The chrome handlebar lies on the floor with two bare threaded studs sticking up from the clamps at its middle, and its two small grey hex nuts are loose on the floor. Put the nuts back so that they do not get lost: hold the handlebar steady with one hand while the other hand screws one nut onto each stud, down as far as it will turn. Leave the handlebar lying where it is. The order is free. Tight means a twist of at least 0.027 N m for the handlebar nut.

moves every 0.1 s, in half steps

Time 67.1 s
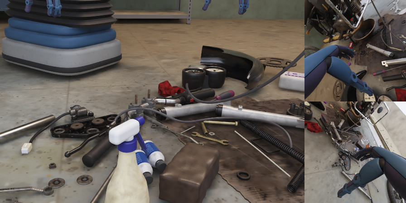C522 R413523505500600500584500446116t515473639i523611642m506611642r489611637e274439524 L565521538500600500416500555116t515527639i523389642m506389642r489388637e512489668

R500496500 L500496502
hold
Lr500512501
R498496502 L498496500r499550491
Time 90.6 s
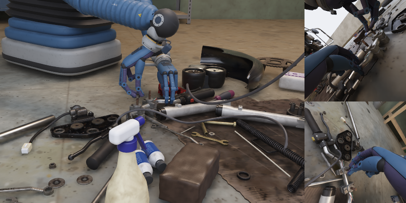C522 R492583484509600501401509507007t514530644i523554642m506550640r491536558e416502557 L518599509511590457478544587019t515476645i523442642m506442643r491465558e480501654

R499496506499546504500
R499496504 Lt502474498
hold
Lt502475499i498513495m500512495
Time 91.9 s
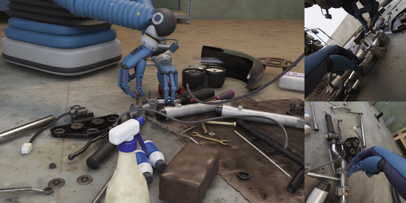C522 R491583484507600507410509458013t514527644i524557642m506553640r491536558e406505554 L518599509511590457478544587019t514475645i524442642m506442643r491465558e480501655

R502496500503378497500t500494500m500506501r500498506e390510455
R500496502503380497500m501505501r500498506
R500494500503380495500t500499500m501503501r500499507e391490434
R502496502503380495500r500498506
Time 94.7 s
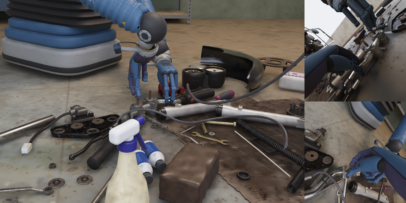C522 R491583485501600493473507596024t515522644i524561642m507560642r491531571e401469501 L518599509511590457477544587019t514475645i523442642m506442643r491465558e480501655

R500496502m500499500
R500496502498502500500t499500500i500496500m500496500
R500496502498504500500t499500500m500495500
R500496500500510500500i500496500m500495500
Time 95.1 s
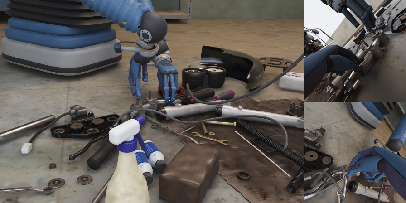C522 R492583485500600492475508596021t515521644i524558642m507557642r491531571e401469501 L518599509511590457478544587019t514475645i523442642m506442643r491465558e480501655

R500496500500516500500i500495500m500495500 L500494500
R498496500498530500500
R500496502498548500500t501501500i500501500m499500500
R500496500498576500500t501506500i499500499m500499499r500500499
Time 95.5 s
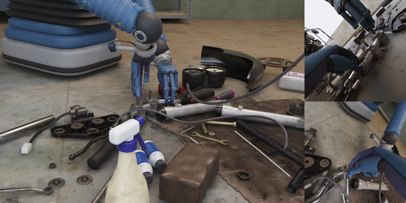C522 R492583485498600492497508600017t514521644i524554642m506552642r491531571e397471501 L518599509511590457478544587019t514476645i523442642m506442643r491465558e480501655

R500496500496600501500t501513500i499496498m500496497r500500496e430516497
R500496498496610501500t501518500i499493498m500493497
R502494500498608500500i499494498r500500496 L498496500
R500496502498598500500t502515500i499496499m499491497r500501496
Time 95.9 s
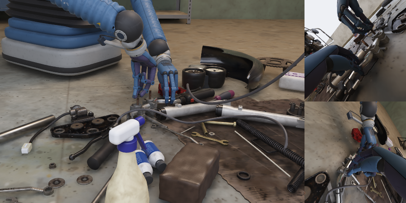C522 R492583484490599494566511574008t514528645i523549640m506553642r491531566e380473500 L518599509511590457477544587019t514476645i523442642m506442643r491465558e480501654

R500496502498586500500m499489496
R500496500498578498500t501514499r500501497
R498498500498574498500m500489495r500501497 L500496500
R498498500496574501500e467520518
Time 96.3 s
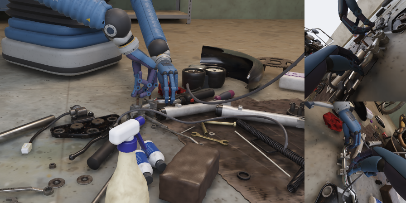C522 R492583484488599500596512523007t515529645i522549640m506553643r491533562e369474500 L518599509511590457478544587019t514476645i523442642m506442643r491465558e480501654

R498498500496572501500t500513499r500501497
R498498500496572501500
R498498500497578503500r500501498
R498498500497584503500 L500496502
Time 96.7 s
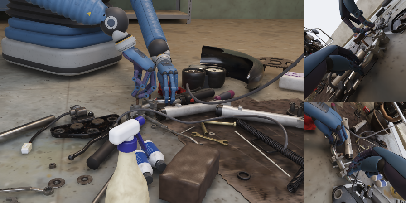C522 R492583484488599506594513469007t515529644i522549640m506553643r491534559e364482507 L518599509511590457478544587019t514476645i523442642m506442643r491465558e480501654

R496498501497590503500m499489494r500502499
R496498501495602503500
R498496500495614503500
R496496501495620505500e563564597
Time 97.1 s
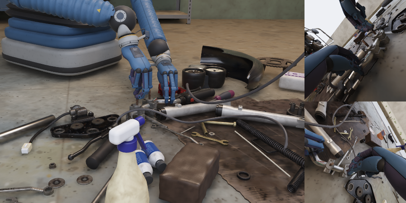C522 R492583484493599512549514414007t515530644i523549640m506553643r491536558e366496526 L518599509511590457478544587019t514475645i523442642m506442643r491465558e480501655

R496498501495620505500
R497496503493620506500t499511500m500487494e596538583
R497496503495620505500 L500496500
R497496505495620507500
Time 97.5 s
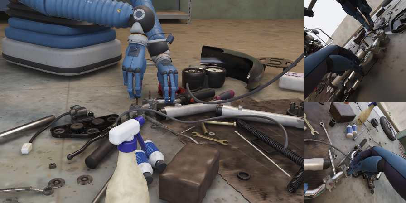C522 R492583484503599512463513408007t515529645i523549640m507553643r491536558e384505543 L518599509511590457478544587019t514476645i523442642m506442643r491465558e480501655

R497498507497620507500e621500557
R499496506497620507500
R499496506497620507500
R500498508497620507500
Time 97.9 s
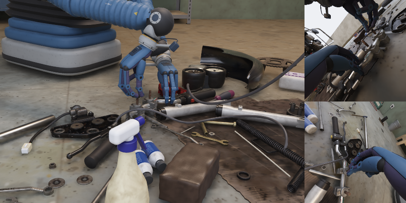C522 R491583484509599506405510470007t515528645i522549640m507552643r491536558e408504553 L518599509511590457478544587019t514476645i523442642m506442643r491465558e480501654

R500498508497604505500e591470512
R502496510499560504500e553480500 Lt503474498m500513493
R502496508501520504500t499513499i500499500m499488493
hold
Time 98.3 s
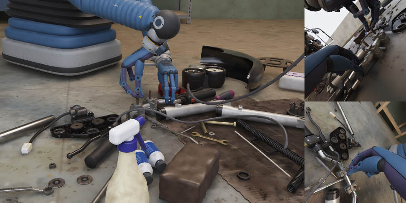C522 R491583484508600500402508519007t515528645i523549640m507552643r491536558e419500555 L518599510511590457478544587019t514476645i523442642m506442642r491465558e480501655

Lt503473498
Lt503472498m499514494
R503496503500498500500t499509500m499492496 Li498514495
R503496503500494500500t500502500i500499500m500498499
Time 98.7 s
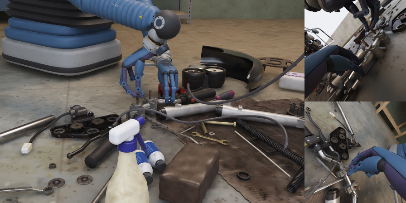C522 R491583484508600500402508518007t515528645i523549641m506553643r491536558e419500555 L518599510511590457478544587019t514476645i524442642m506442642r491465558e481501655

R501498504500484500500t500499500i500501500m501500500 Lt504470496i498514494
R501498504502462500500t500499500m500501500
R502496502502436500500t499499500i500501500m500501500
R502496500503408497500t499499500i500501500m500501500 Lt504472498i497513495
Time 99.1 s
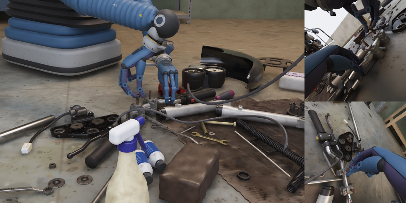C522 R492583484507600504402508483012t515526645i523552641m507554643r491536558e414502555 L518599510511590457478544587019t514475644i524442642m506442643r491465558e480501655

R500496500503388497500t499496500i500503499m500504499e407520470 Lt503474498m500513494
R500496500503382497500t499496500i499503499m500504500 Lt503476498i498512495
R502496500503380497500t500497500i499503499 Lt503476499m499512495
R502496502503380495500t500500501i500501500e392496440 Lt503477499
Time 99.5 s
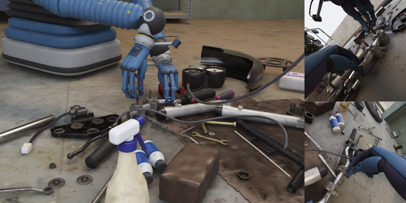C522 R492584485502599511450510414020t515522645i522556640m507558643r491536558e392505547 L518599509511590457478544587019t514476644i524442642m506442643r491465558e480501654

R502496502503380495500t500502500i500501501r500499501 Li498512496
R500496500503380495500i501503501m500503499r500498506
R502494500503380495500t500501499r500498506e414460417
R502494500505380495500r500498505
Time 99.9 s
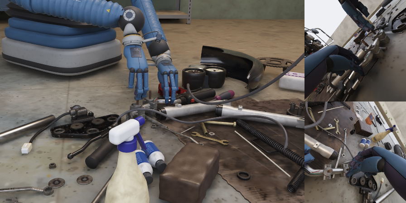C522 R492584485493599511535513407021t515524645i523558641m507560642r491534564e371500532 L518599509511590457478544587019t514476644i523442643m506442643r491465558e481501654

R502492500505382497500r500499503
R500494500505392495500t500499500i500501501r500499504e467434409
R500494500505402495500r500499504
R502492498505412495500i500501501r500499504
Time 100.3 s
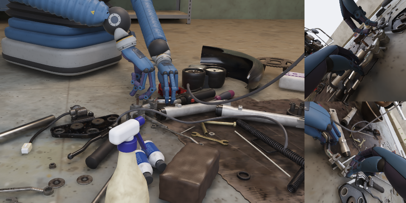C522 R491584485487599505590514459022t515523645i524560642m507561642r491532568e363486513 L518599509511590457478544587019t514476644i523442643m505442643r491465558e481501654

R502492498503422497500i500501500
R501492496503428497500e528444442
R502492500503430497500e536450451
R502492498503430497500
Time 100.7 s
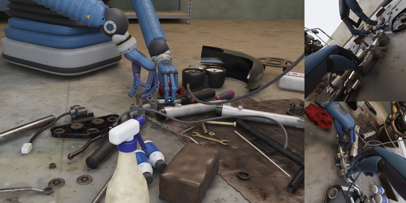C522 R491584485487599499598513512023t515523645i524560642m507561642r491532570e367474500 L518599509511590457478544587019t514476644i523442643m505442643r491465558e481501654

R502494498504430499500
R502492498504430499500
R502492502504422499500
R500494502503414497500
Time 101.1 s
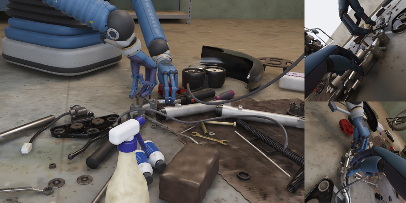C522 R491584485490599495577511562023t515523645i524560642m507561642r491532570e375472498 L518599509511590457478544587019t514476644i523442643m505442643r491465558e480501654

R500494502503404497500
R500494500504392499500
R502494502504384499500e609488512
R500494500502382500500
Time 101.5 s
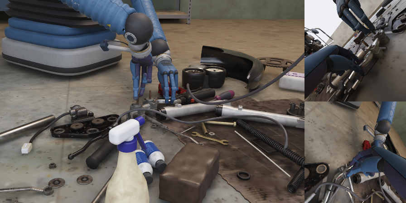C522 R491584485498600492509508599024t515522645i524560642m507561642r491532570e391471499 L518599509511590457478544587019t514476644i523442643m505442643r491465558e480501654

R500492498502398500500
R500492500500444502500
R500494500498482502500
R500496500
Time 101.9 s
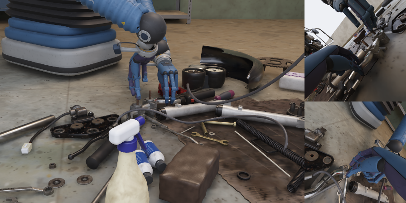C522 R491584485501600492473508596023t515522645i524560642m507561642r491532570e401469500 L518599509511590457478544587019t514476645i523442643m505442643r491465558e480501655

hold
Rt500502500i500497500m500498500 L498496500
R500494500500504500500t500505499i500495500m500495500
R500494502500508500500t500504499i500495500
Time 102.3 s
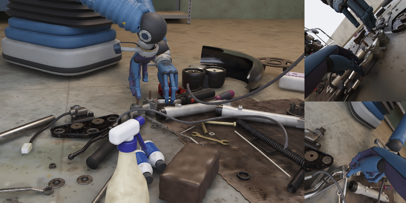C522 R492583484501600492475508597017t515525644i524557642m507557642r491532570e401469500 L518599509511590457478544587019t514476645i523442643m505442643r491465558e480501654

R500496502500512500500t500499500i500495500m500495500
R500496502500522500500t500497500i500495500m500495500
R500496502498538500500t500504500i500499499m499499499
R498496500498560502500t500512500i499499498m499499498r500500498e467510497
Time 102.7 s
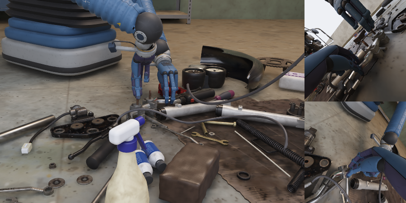C522 R492584485498600492497508600014t515524644i524552642m506553641r491532570e398470500 L518599509511590457478544587019t514476645i523442643m505442643r491465558e480501655

R500496500497590503500t501518500i499497498m499497498r500500496
R500498502496608501500t502518499i499495498m500496498
R500498502498610500500t503517499m500496498r500501496e418514498
R500496502498604500500i499494498m500497499r500501496
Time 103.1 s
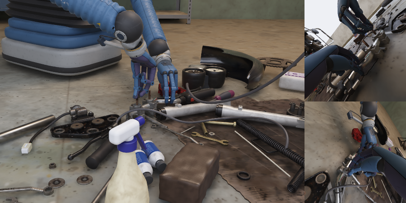C522 R491584484490599494566511574008t513529644i523552641m506551640r491532565e382472499 L518599509511590457478544587019t514476645i523442643m505442643r491465558e480501655

R502496502498592500500
R501498504498582498500r500501497e449514509
R499498504498576498500r500501497
R499498504498574500500r500501497
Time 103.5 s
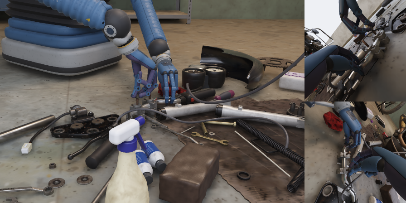C522 R491583484487599500596512523007t513529644i523552641m506551640r491534561e371473499 L518599510511590457478544587019t514476644i523442643m505442643r491465558e480501655

R500498502498572500500r500501497
R501498504496570501500
R499498504496572501500t505515500m500496498r500502498
R501498504498578500500
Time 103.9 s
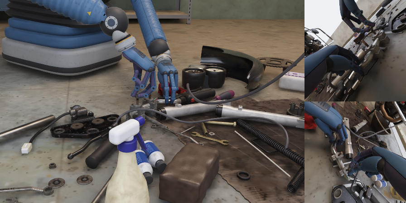C522 R491583484488599505595513471007t513530644i524552641m506552641r491535558e365477503 L518599510511590457478544587019t514476644i523442643m505442643r491465558e480501654

R501498504498582500500
R501498504497590503500
R499500504495604503500
R499500504495616503500
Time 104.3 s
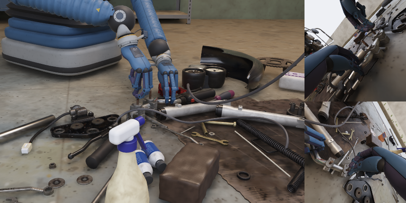C522 R491583484492599511553514416007t513530645i524553642m506552640r491536557e365491519 L518599510511590457478544587019t514476644i523442643m505442643r491465558e481501654

R498500502495620503500e569566597
R498500502495622505500
R498500502495622505500e600538582
R499500504495620505500
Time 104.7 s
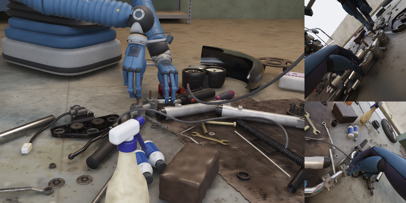C522 R491583484502599513467513406007t514530645i524553641m506551640r491536557e380503538 L518599509511590457478544587019t514476644i523442643m505442643r491465558e481501654

R499498504495620505500
R499498504497620505500e619500555
R499500504497620505500i498492497
R498498502497620507500
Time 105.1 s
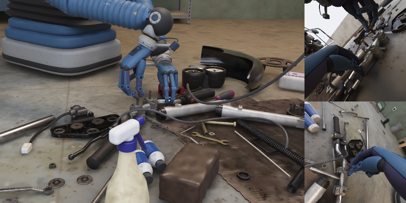C522 R492583484509599506407510466007t514530645i524553641m506551640r491536557e402504550 L518599509511590457478544587019t514476645i523442643m505442643r491465558e480501654

R499498504497620507500
R501498506497594505500e580474511
R499500506499546504500
R498498502m500499500
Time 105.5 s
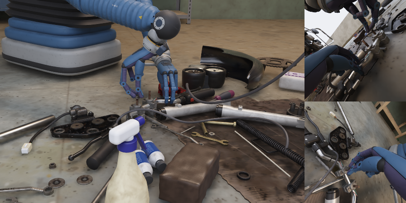C522 R491584485508600501402508519006t514530645i524553642m506549639r491536557e418500554 L518599509511590457478544587019t515476645i523442643m505442643r491465558e480501654

hold
hold
R498498502
Rt502509499i499494498
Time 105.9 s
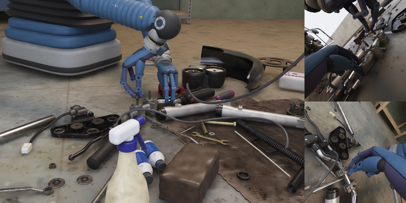C522 R492584485508600501402507518006t514530645i524553642m506549639r491536557e418500554 L518599509511590457478544587019t515476645i523442643m505442643r491465558e480501654

R498498502500496500500t500502500i500499500m500499500
R498498500500484500500t500499500i500501500m500501500 Lt502477499i498513495
R498498500500462500500
R500498500502436498500t500500501i500501499m500502500
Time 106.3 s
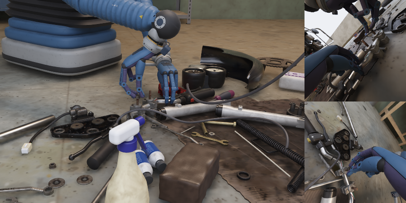C522 R492584485508600502400508499010t514527645i524554642m506550639r491536557e415501553 L518599509511590457478544587019t514476645i523442643m505442643r491465558e480501654

R502496498502408498500i500501500m500502500
R500496498502388498500t500497500i500504500m500504500e411516467 Lt502476498i498514494m500512494
R500496500503382497500i499504500
R500496500503380497500t500497500e394504448
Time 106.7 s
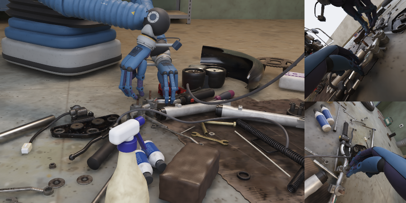C522 R492584485504599510432510428017t514524645i524559642m506554639r491536557e397504547 L518599509511590457478544587019t514476644i524442642m506442642r491465558e480501654

R502496500503380497500t500499500i500502500m500504501r500498503
R502496500503380497500m500505502r500498506e396482431
R502494502505378495500t500499499r500498506
R500496502505378495500m500503501r500499507e414458419
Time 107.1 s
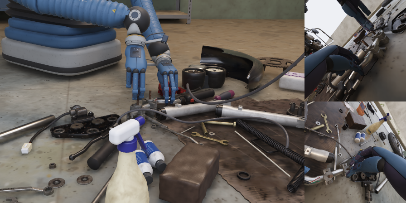C522 R491584485494599512514513402021t514523645i524560642m506559641r491534563e376501533 L518599509511590457477544587019t514476644i524442642m506442642r491465558e480501654

R502494502505380495500r500498506
R502494500505384495500r500498505e449438409
R500494500505392495500r500499503
R500492500505400495500m501500500
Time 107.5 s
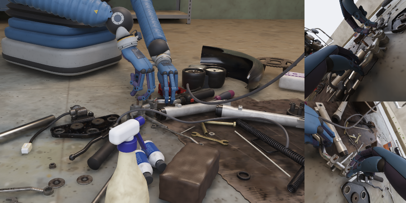C522 R491584485487599507582514444023t514523644i524560642m506561642r491532570e364489515 L518599509511590457477544587019t514476644i524442642m506442642r491465558e480501654

R502492500505412495500
R502492498503424495500
R502494500503430497500e531442444
R502494500503432497500
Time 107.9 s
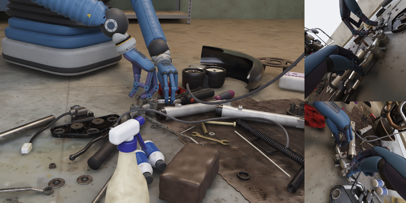C522 R491584485487599501599513497023t514523644i524560642m507561642r491532570e366476501 L518599509511590457477544587019t515476644i524442642m506442642r491465558e480501655

R502492498503432497500
R500494500504432499500
R502492502504432499500
R502492502504424499500
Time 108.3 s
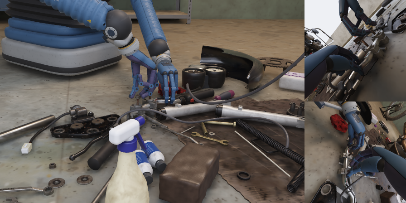C522 R491584485488599497588512546023t514523644i524560642m507561642r491532570e372471497 L518599509511590457477544587019t514476644i524442642m506442642r491465558e480501654

R500494502503414497500r500500501
R502494502503406497500
R498496502504396499500e593496512
R500494500502386500500
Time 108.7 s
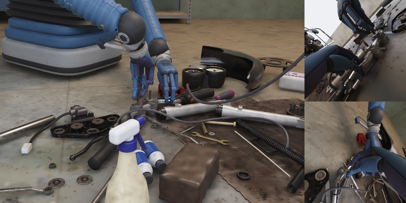C522 R491584485495600492535509593023t515522644i524560642m507561642r491532571e386471498 L518599509511590457477544587019t515476644i524442642m506442642r491465558e480501654

R500492498502380498500
R500494502502390500500
R502494500502434502500t500501500e566490512 Lt502477499m500511495
R502494502
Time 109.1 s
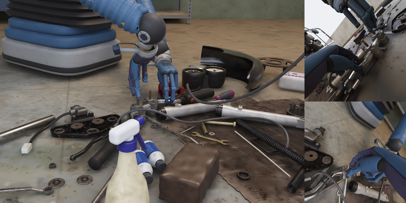C522 R491584484501600493474507596024t515521644i524560642m507561642r491532571e401468500 L518599509511590457477544587019t515476644i524442642m506442642r491465558e480501654

hold
hold
R500496500498500500500t499502500
hold
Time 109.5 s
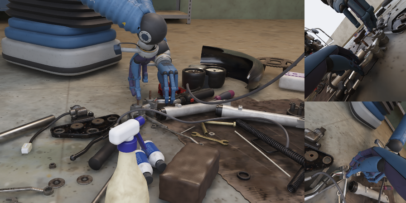C522 R491584485501600492474507596024t516522644i524560642m507561642r491532571e402468500 L518599509511590457477544587019t515476645i524442642m506442642r491465558e480501655

hold
R500494502500502500500t499501500
R500496502500504500500t499500500i500496500m500496500
R500496502500510500500 Lt502476498
